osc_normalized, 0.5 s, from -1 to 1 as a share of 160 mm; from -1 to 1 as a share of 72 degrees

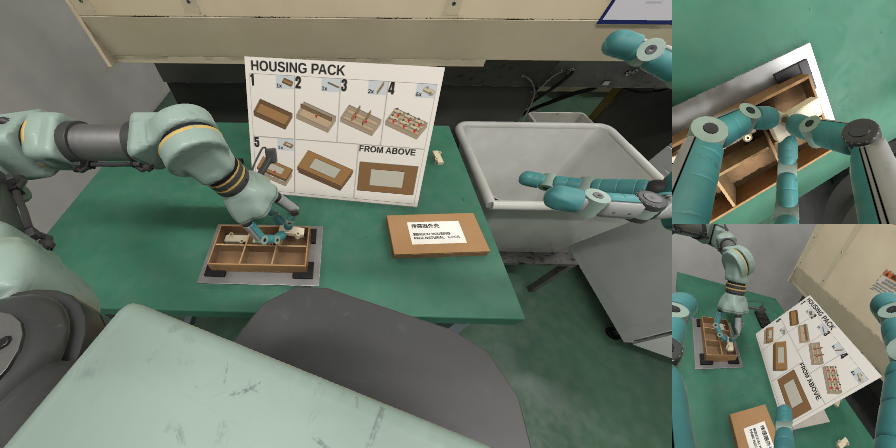R 359 -114 347, 19 98 -7, 98 -20 -4, 142, tips 0 -82 147, 71 41 147, -71 41 147. L 352 231 67, 20 -30 -93, 40 -84 36, 12, tips 0 10 142, 15 -5 145, -15 -4 145. Base. Head 19 53. Camera 93 25 502, 56 20 -81, 33 -94 0

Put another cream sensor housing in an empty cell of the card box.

[0.000, 0.001, 0.000, 0.000, 0.000, 0.000, -1.00, 0.000, 0.000, 0.000, 0.000, 0.000, 0.000, 0.000, 0.000, 0.000, 0.003, -0.008, -0.006, 0.085, 0.037, 0.024, 1.00, 0.000, 0.000, 0.000, -0.005, -0.007, 0.000, 0.006, -0.010, 0.001, 0.000, 0.000, 0.000, 0.000, 0.000]
